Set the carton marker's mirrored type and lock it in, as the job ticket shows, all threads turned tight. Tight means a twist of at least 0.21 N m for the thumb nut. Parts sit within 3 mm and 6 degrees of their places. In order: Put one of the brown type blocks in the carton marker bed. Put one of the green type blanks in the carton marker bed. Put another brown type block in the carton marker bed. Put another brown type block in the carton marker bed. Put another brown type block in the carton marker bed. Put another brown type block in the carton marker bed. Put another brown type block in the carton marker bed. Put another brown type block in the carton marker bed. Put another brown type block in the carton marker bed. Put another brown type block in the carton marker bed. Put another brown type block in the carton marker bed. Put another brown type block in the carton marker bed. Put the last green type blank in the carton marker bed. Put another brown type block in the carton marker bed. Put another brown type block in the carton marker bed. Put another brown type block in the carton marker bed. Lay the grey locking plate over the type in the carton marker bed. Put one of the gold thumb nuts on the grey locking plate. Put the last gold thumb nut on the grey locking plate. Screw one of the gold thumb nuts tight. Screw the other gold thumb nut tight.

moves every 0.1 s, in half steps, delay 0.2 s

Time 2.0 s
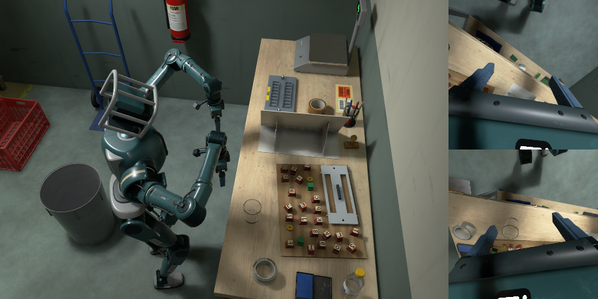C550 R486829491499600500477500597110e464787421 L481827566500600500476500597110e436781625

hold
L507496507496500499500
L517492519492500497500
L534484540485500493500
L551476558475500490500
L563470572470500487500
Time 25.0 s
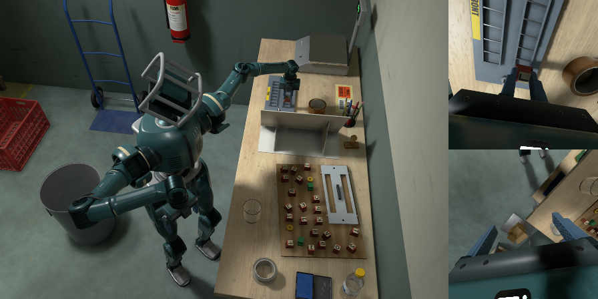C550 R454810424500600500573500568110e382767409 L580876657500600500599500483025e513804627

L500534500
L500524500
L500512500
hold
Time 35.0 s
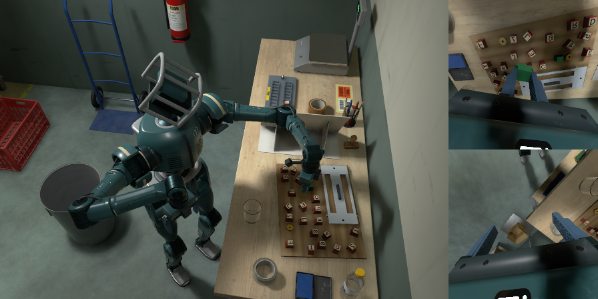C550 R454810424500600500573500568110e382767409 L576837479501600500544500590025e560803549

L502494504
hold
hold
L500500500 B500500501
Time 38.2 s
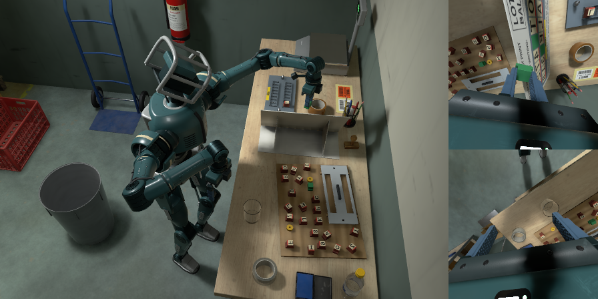C550 R487810460499600500550500587110e422767425 L590814583500600499556501583025e543787631

L477544603500534500500
L476550600500532500500
L475552597502530501500
L476554594502530501500
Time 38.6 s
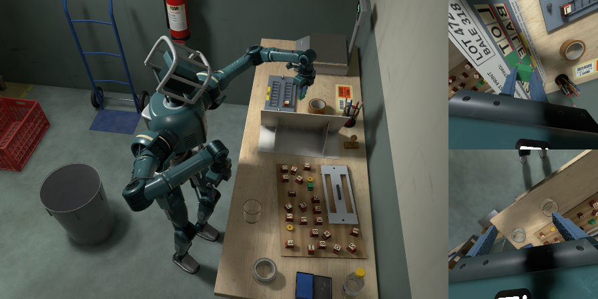C550 R487810460499600500550500587110e422767425 L586822605500600499575501566025e532793647

L476554594500530500500
L475556596500530500500
L473556595500530500500
L474556593500530500500
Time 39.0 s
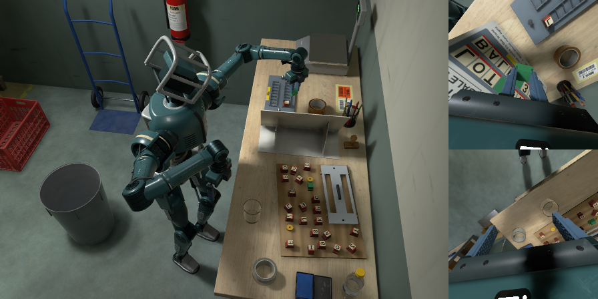C550 R487810460499600500550500587110e422767425 L581832622499600500586500551025e519798658

L476556594502530501500
L478558594502530501500
L477558596500530500500e448510516
L477558596501530498500
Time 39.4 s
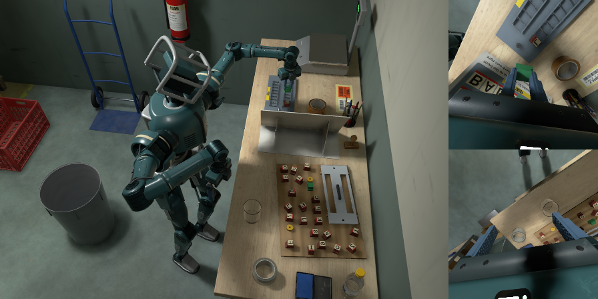C550 R487810460499600500550500587110e422767425 L575845645499600500596501529025e506800666

L478558594501530498500
L479560593500530500500
L479560593500530500500
L482558590502528501500
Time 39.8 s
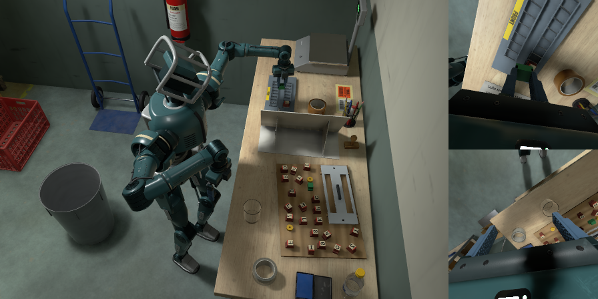C550 R487810460499600500550500587110e422767425 L570858665500600500600500507025e496801669

L482554583502526501500
L488542564500522500500
L491528544501514498500
L496516520
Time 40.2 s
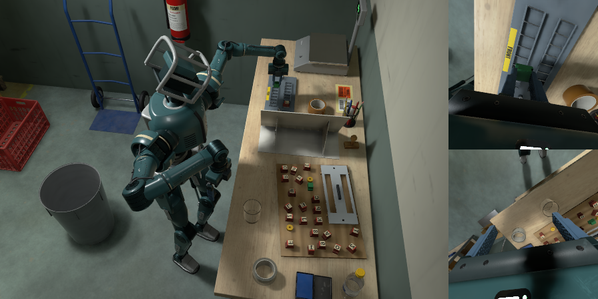C550 R487810460499600500550500587110e422767425 L566868681499600500600501490025e494801670

L498510506502502501500
hold
hold
hold
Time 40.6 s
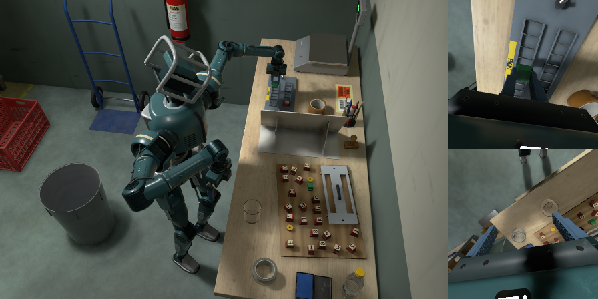C550 R487810460499600500550500587110e422767425 L565873687500600501599500484025e494802670

L501516498e503510499
L503534497
L503546499
L500546500
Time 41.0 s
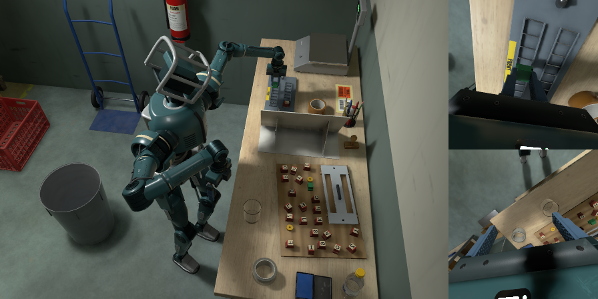C550 R487810460499600500550500587110e422767425 L565875686499600501599501483025e494802669

L500538500
L500526500
L500514500
hold
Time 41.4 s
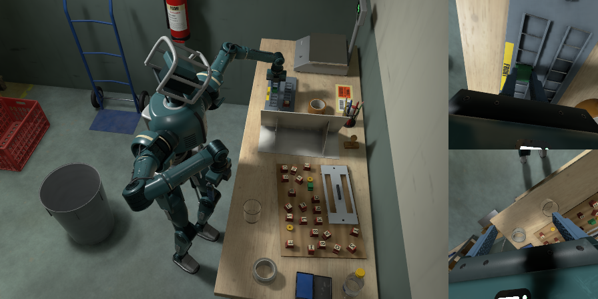C550 R487810460499600500550500587110e422767425 L565884686499600501599501484025e497803669

hold
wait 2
L500500500498500499511
hold
hold
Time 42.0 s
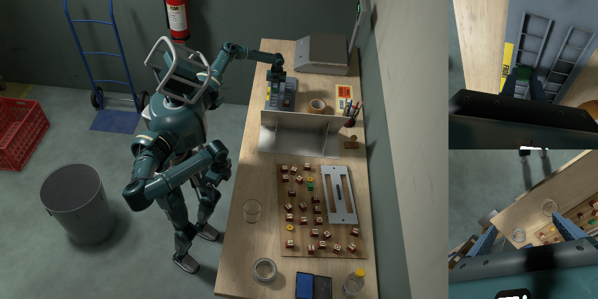C550 R487810460499600500550500587110e422767425 L565885686499600501599501484025e498803668

hold
L500492500
L500474500
L500450496
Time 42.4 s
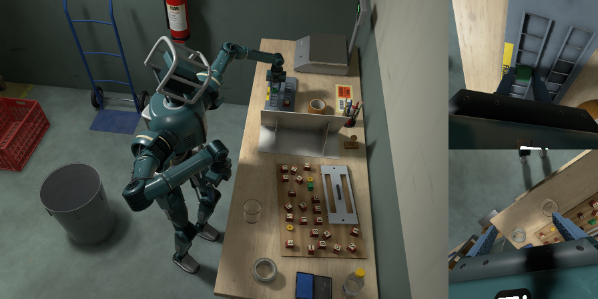C550 R487810460499600500550500587110e422767425 L565885686500600500599500483036e498803669

L503424488
L507414466500504500503
L512422436502508501500
L517434414502512501500
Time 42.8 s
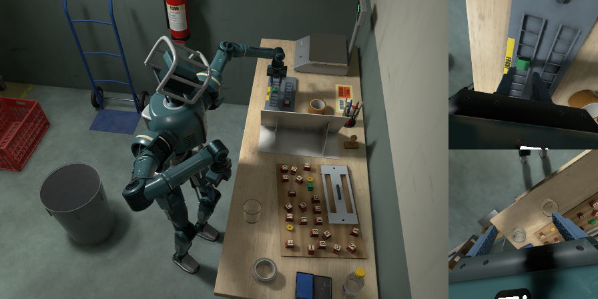C550 R487810460499600500550500587110e423767425 L566875685500600500599500483036e495802669

L520442407500512500500e512502496
L520444405497512501500e519504495
L521444403497512501500e529500492
L519444402500512500500e534500490
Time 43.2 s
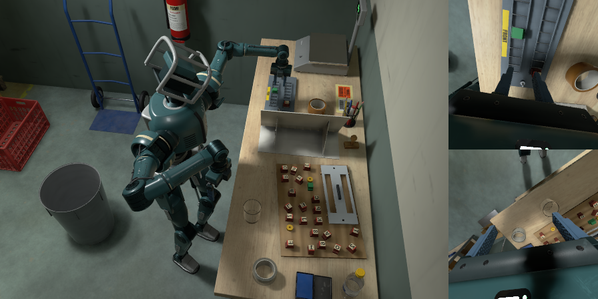C550 R487810460499600500550500587110e423767425 L569859667500600501597500476039e494801670

L519444402500512500500e541494488
L518446404500512500500e548494482
L519446402499512502500
L520446400499512502500
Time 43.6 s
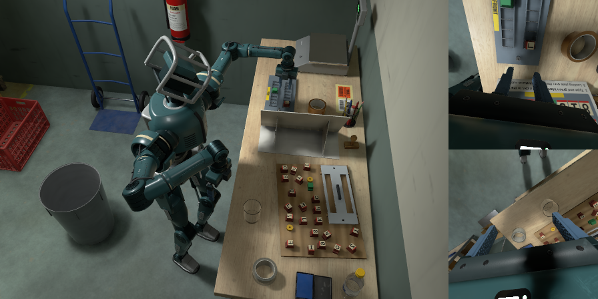C550 R487810460499600500550500587110e423767425 L574847647500600501594500467039e501801668

L517446401500512500500
L515448401498512499500
L516450399498512499500
L516454399500512500500
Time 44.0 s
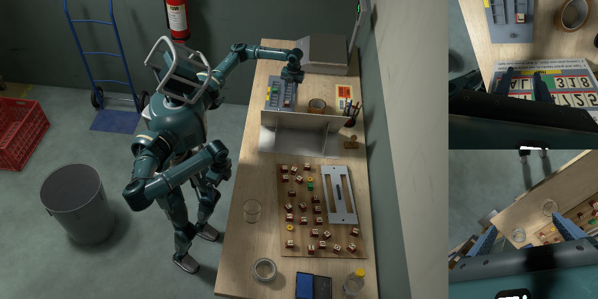C550 R487810460499600500550500587110e423767425 L578836626500600501591500459039e513799662

L514456398500512500500
L512458397499512502500
L511460395499512502500e559472437
L509468390498512499500e556474434
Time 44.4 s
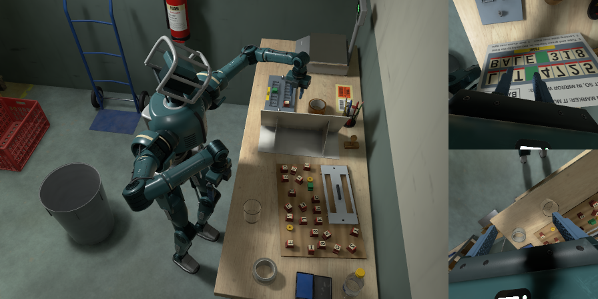C550 R487810460499600500550500587110e423767425 L581826605500600501587500451039e526796653

L505476390498512499500e550480434
L498490390500514500500e548484428
L495504388500514500500e540488432
L490518389498514499500
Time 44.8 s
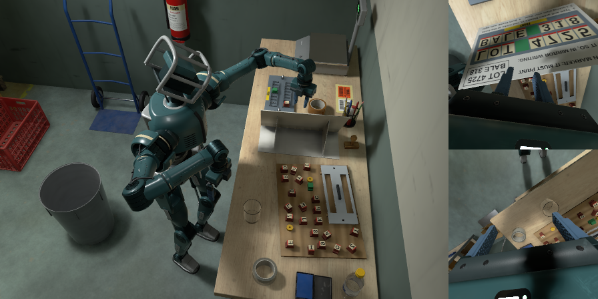C550 R487810460499600500550500587110e423767425 L582820582499600500583501444039e538792639

L489530392498514499500
L485538395500514500500
L483546396500512500500
L481550400498512499500
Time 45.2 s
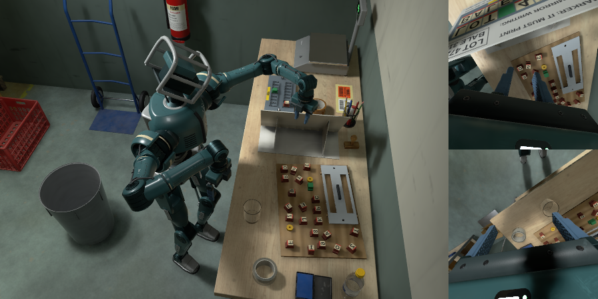C550 R487810460499600500550500587110e423767425 L581823562500600500577500436039e546790624

L481554402498512499500e516508431
L479556406500512500500e514512426
L478558408500512500500e511518429
L477562405498514499500
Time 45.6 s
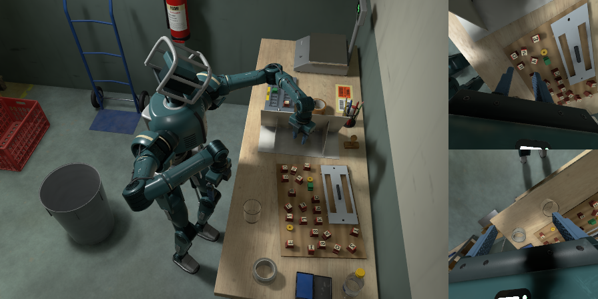C550 R487810460499600500550500587110e423767425 L577833541500600500571500430039e551793609

L478564410498512499500
L478564410500512500500
L478564410500512500500
L478564410498512499500
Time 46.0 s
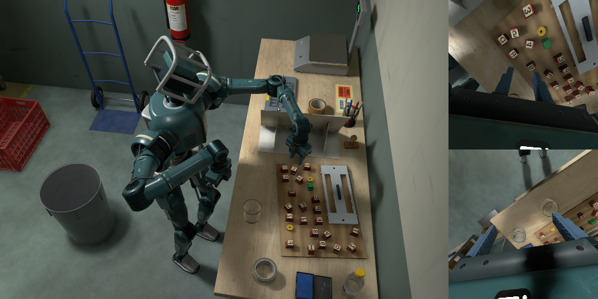C550 R487810460499600500550500587110e423767425 L572848519500600500564500423039e553797593

L478564410498512499500
L479560412498512499500e475524415
L478560414500512500500e467522410
L484550427500510500500
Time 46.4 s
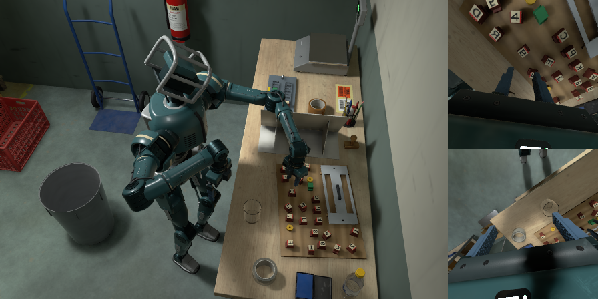C550 R487810460499600500550500587110e423767425 L568859502500600500558500418039e550804575

L486536447498508499500
L493524469
L498512488
L501506498
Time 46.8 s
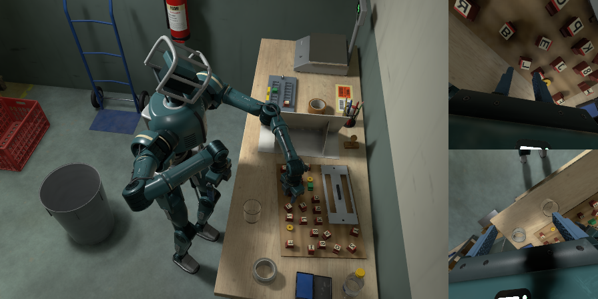C550 R487810460499600500550500587110e423767425 L564870486500600500551500414039e544808558

hold
hold
L500500500
hold
L500510500
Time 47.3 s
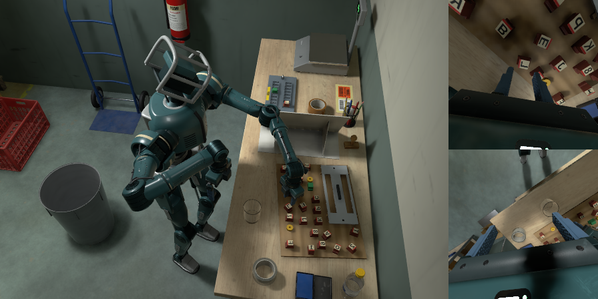C550 R487810460499600500550500587110e422767425 L564872485500600500551500414039e543809557

L500526500
L503546499
L503558499
L502558501
L500544500
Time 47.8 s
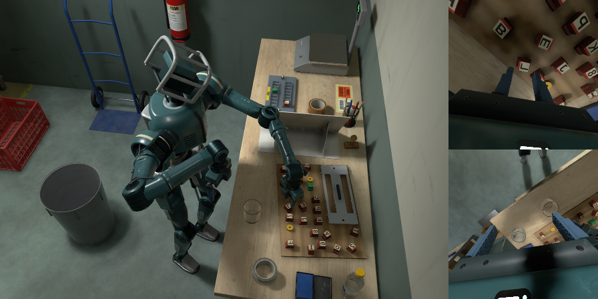C550 R487810460499600500550500587110e422767425 L564875485500600500551500414039e542812556

L500524500
L500510500
hold
hold
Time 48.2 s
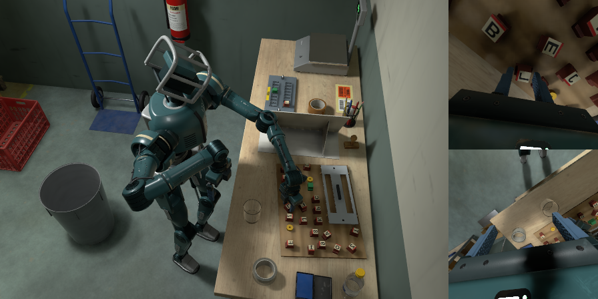C550 R487810460499600500550500587110e422767425 L564886485500600500551500414039e540817555

L498500499500500500461
hold
L500500500
hold
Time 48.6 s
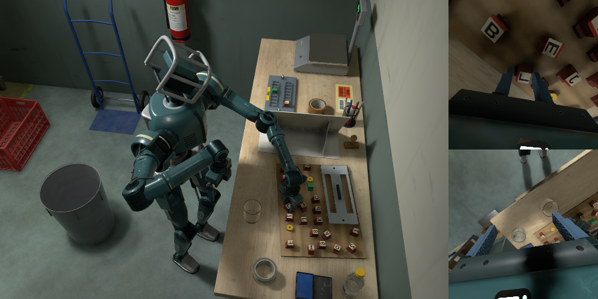C550 R487810460499600500550500587110e422767425 L564886485500600500551500414034e540817555

hold
hold
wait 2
L500482500
L500462500
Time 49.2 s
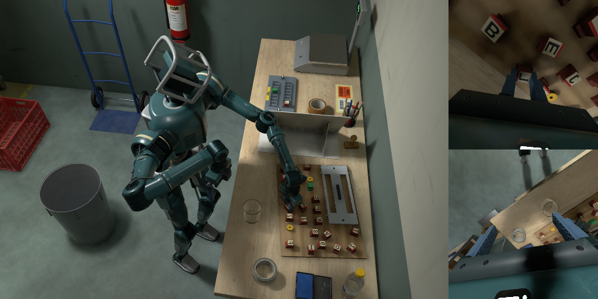C550 R487810460499600500550500587110e422767425 L564886485500600500551500414025e540817555

L503432503500498500500e516462513
L504414512e522450520
L508408535502496501500
L511412558500492500500
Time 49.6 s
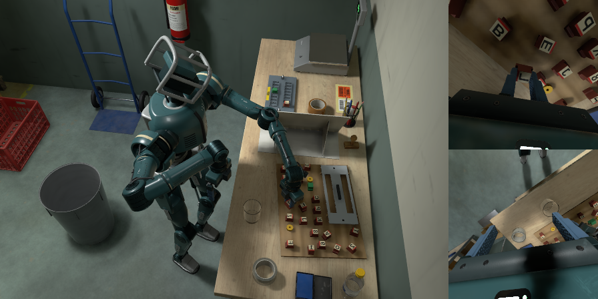C550 R487810460499600500550500587110e422767425 L565879486500600500551500414025e542813556

L517422578500488500500
L518430586501488503500
L519432589501488503500
Re498500499 L519432589500488500500e518466586
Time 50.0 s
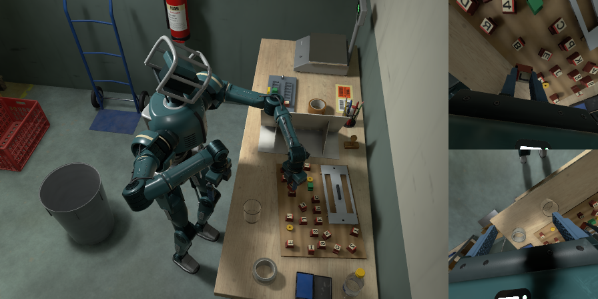C550 R487810460499600500550500587110e422767425 L567859498501600500557499418025e549804569

L519432589500488500500e511462586
L519434589502488501500
L519434589502488501500
L519436587502488501500
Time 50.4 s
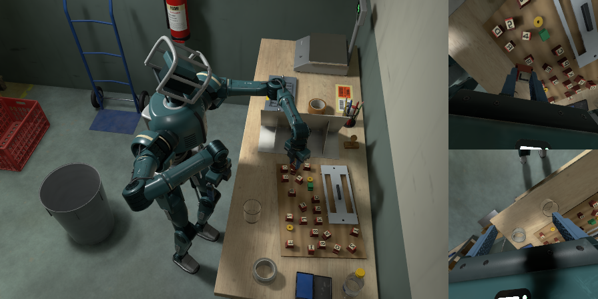C550 R487810460499600500550500587110e422767425 L571845517500600499564499423025e553797588

L518436591500488500500
L517438593500488500500
L515440592502488501500
L516444595502488501500
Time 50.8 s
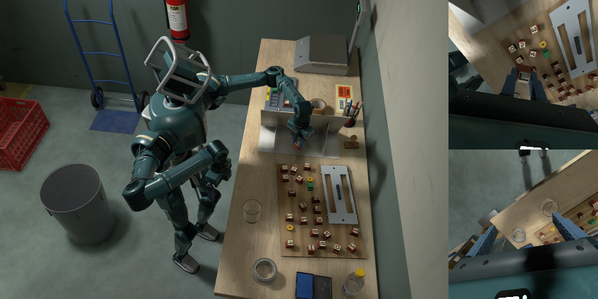C550 R487810460499600500550500587110e422767425 L575831536500600499570499429025e552792604

L516446596502488501500e477478570
L514450600500488500500e472472571
L512458601500488500500e468478571
L509466607500488500500
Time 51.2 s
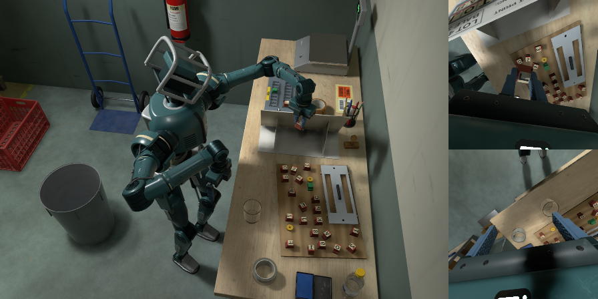C550 R487810460499600500550500587110e422767425 L577821553500600500575500434025e548789618

L504482609502488501500
L501498608502488501500
L496516608502486501500
L492528607500486500500
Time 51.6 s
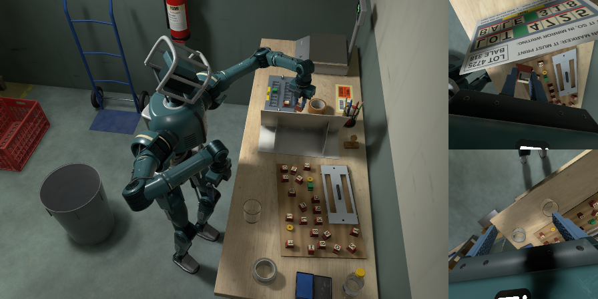C550 R487810460499600500550500587110e422767425 L579814578500600500581500442025e541787633

L491540606500486500500
L488546601500488500500
L485554597502488501500
L485556593502488501500
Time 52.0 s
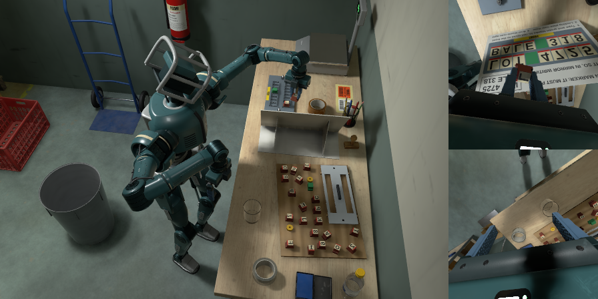C550 R487810460499600500550500587110e422767425 L577820601500600500587500450025e530793648

L484560595500488500500
L485562593500488500500
L485564588500488500500
L483566588500486500500
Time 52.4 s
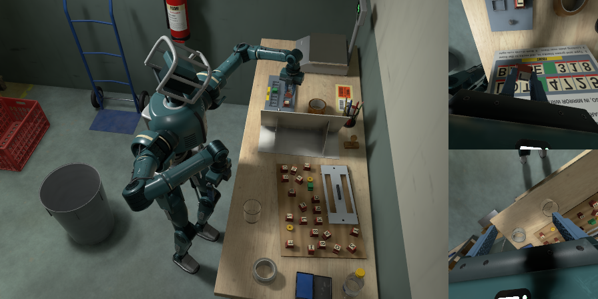C550 R487810460499600500550500587110e422767425 L574832620500600500591500458025e517798660

L483566588500486500500
L483566588500488500500e445512519
L483566586500488500500e448516516
L483566586501488498500e456512513
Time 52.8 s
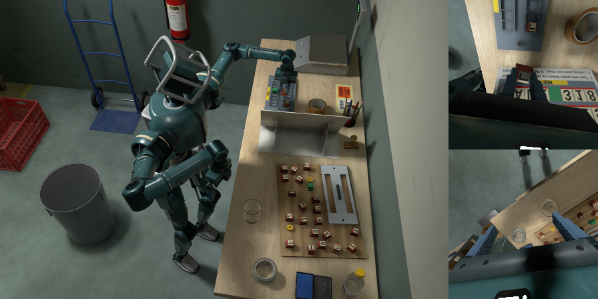C550 R487810460499600500550500587110e422767425 L570846639500600500594500467025e503801667

L483566586503488499500
L481568587502488501500
L482564583500488500500
L484560578500490500500
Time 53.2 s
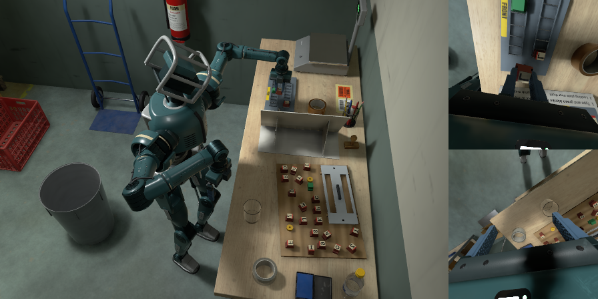C550 R487810460499600500550500587110e422767425 L567860657500600500597500475025e494803670

L489544560500492500500
L493530540500494500500
L496518520
L498510506
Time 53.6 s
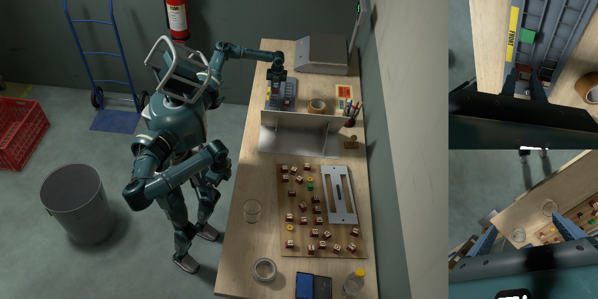C550 R487810460499600500550500587110e422767425 L564872672500600500598500482025e490803670

L500504500
hold
hold
hold
L500516500
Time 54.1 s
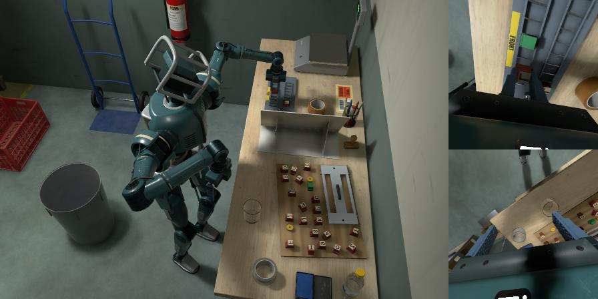C550 R487810460499600500550500587110e422767425 L563874673500600500599500483025e490803670

L500532500
L500542500
L501542498498500499500e510510497
L501536498
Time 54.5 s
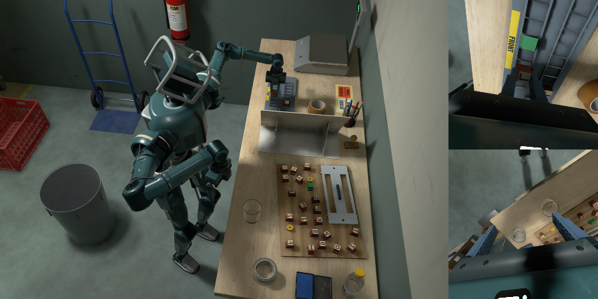C550 R487810460499600500550500587110e422767425 L563878673499600500599501483025e491803670

L500526500
hold
L500504500
hold
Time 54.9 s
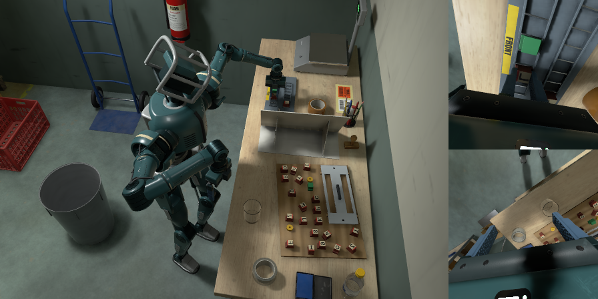C550 R487810460499600500550500587110e422766425 L563885673500600499599500483025e493804670

hold
L500500500500500500511
hold
hold
hold
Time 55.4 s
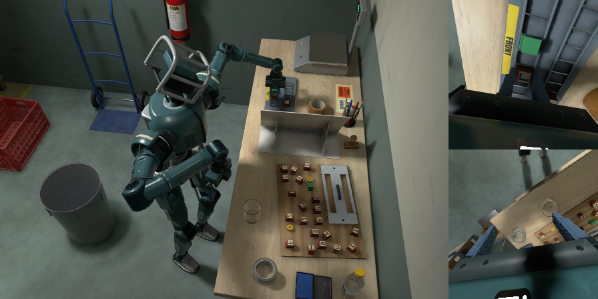C550 R487810460499600500550500587110e422767425 L563885673500600499599500483034e493804670

L500490500
L500474500
L501448498
L502420494
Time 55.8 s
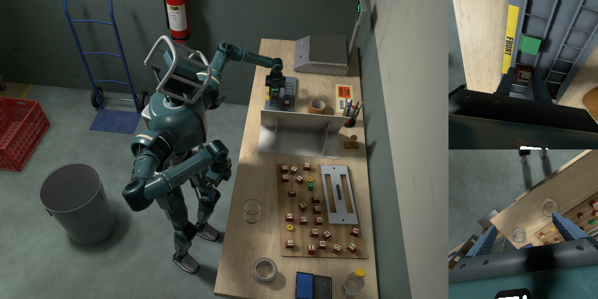C550 R487810460499600500550500587110e422767425 L563883673500600499599500483036e493804670

L506400485
L512392470e500500500
L518394460
L522396450
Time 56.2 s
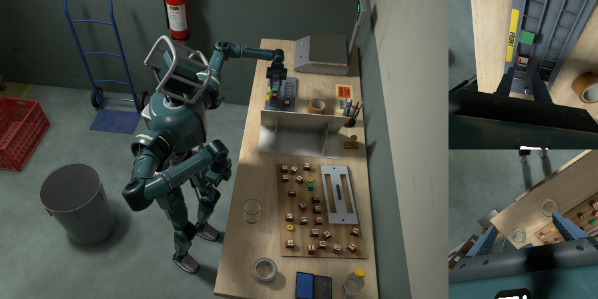C550 R487810460499600500550500587110e422766425 L564866671500600499599500483036e490803670

L522398449
L524398445
L526398446500498500500
L525400447
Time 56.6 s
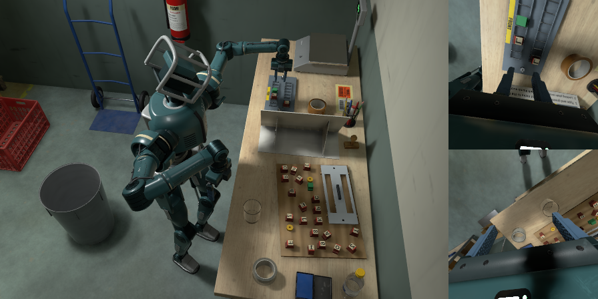C550 R487810460499600500550500587110e422766425 L568844661500600499599500483036e494802670

L519416456
L514442469
L509464482
Re499500502 L507472488e516484493
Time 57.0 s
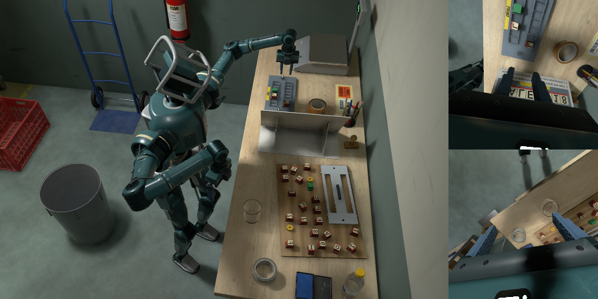C550 R487810460499600500550500587110e422766425 L573825651500600499599500484036e504800666

Re497500501 L506472485e511474494
L506474485e509474493
L506472485e510474491
L506472485e507472492
